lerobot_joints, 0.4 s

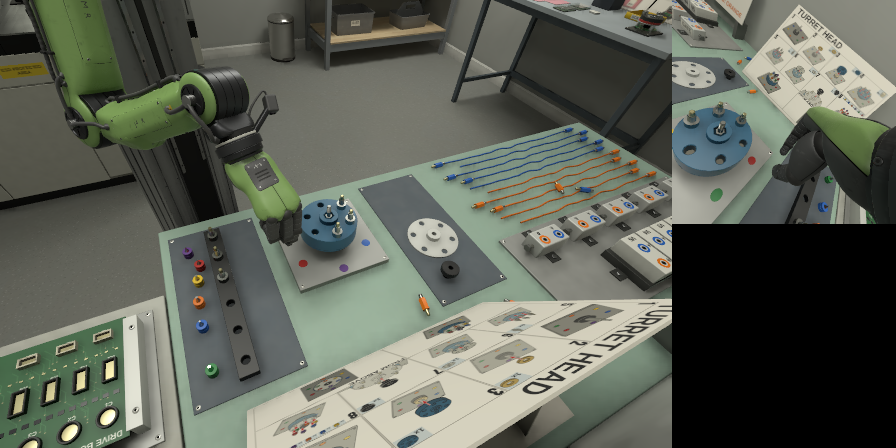R joints 1 14 118 -83 23, 472 -245 955, 1 0 -100, 95 -32 1, 9, tips 16 30 124, 15 63 125, 6 44 71, -10 40 65. Torso joints 830. Base. Camera 701 -514 1365, -30 60 -74, 87 49 5
{"j1.pos": 0.8, "j2.pos": 13.7, "j3.pos": 117.7, "j4.pos": -83.4, "j5.pos": 23.0, "grip.pos": 9, "thumb_x.pos": 15.6, "thumb_y.pos": 30.0, "thumb_z.pos": 124.4, "index_x.pos": 15.3, "index_y.pos": 63.3, "index_z.pos": 125.4, "middle_x.pos": 6.5, "middle_y.pos": 44.2, "middle_z.pos": 71.1, "ring_x.pos": -9.9, "ring_y.pos": 40.0, "ring_z.pos": 65.0, "t1.pos": 830.0, "forward.pos": 0.0, "left.pos": 0.0, "turn_left.pos": 0.0}

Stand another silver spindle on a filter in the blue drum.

{"j1.pos": -10.0, "j2.pos": 25.8, "j3.pos": 121.6, "j4.pos": -82.7, "j5.pos": 45.5, "grip.pos": 9, "thumb_x.pos": 15.6, "thumb_y.pos": 29.8, "thumb_z.pos": 124.5, "index_x.pos": 15.2, "index_y.pos": 63.0, "index_z.pos": 125.3, "middle_x.pos": 6.4, "middle_y.pos": 43.9, "middle_z.pos": 73.6, "ring_x.pos": -9.9, "ring_y.pos": 40.0, "ring_z.pos": 65.4, "t1.pos": 830.0, "forward.pos": 0.0, "left.pos": 0.0, "turn_left.pos": 0.0}
